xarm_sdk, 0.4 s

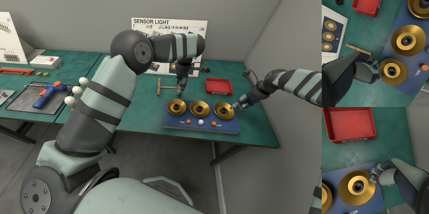R 577 -161 54, -42 55 -72, 58 -45 -68, 0, tips 13 36 105, 20 46 105, 7 45 106, -8 36 47. L 530 98 97, -67 4 -74, -74 2 67, 18, tips 12 -24 104, 20 -55 105, 5 -55 105, -8 -34 56. Base. Head 22 54. Camera 124 25 546, 54 22 -81, 37 -93 0
right.set_servo_cartesian([577.5, -161.1, 53.9, -136.7, -8.0, 45.2])
right.set_gripper_position(0)
right.move_thumb(13.1, 35.6, 104.6)
right.move_index(20.2, 46.0, 105.5)
right.move_middle(7.4, 45.0, 105.9)
right.move_ring(-8.4, 36.3, 46.6)
left.set_servo_cartesian([530.0, 97.6, 97.0, 137.6, 1.1, -92.1])
left.set_gripper_position(195)
left.move_thumb(12.3, -23.9, 104.4)
left.move_index(20.2, -55.2, 105.1)
left.move_middle(5.5, -54.8, 105.3)
left.move_ring(-8.1, -33.8, 55.5)
base.move(0.0, 0.0, 0.0)
head.move(22.0, 54.1)

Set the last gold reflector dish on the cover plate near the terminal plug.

right.set_servo_cartesian([579.7, -161.0, 54.4, -136.8, -8.0, 45.3])
right.move_thumb(12.1, 33.7, 103.9)
right.move_index(19.2, 47.0, 105.5)
right.move_middle(6.4, 46.0, 105.9)
right.move_ring(-8.4, 36.4, 46.6)
left.set_servo_cartesian([496.9, 177.9, 84.6, 145.7, -4.9, -110.1])
left.set_gripper_position(527)
left.move_thumb(12.3, -6.9, 104.5)
left.move_index(20.3, -71.9, 105.2)
left.move_middle(5.3, -71.3, 105.3)
left.move_ring(-8.1, -33.6, 55.6)
base.move(0.0, 0.2, 0.0)
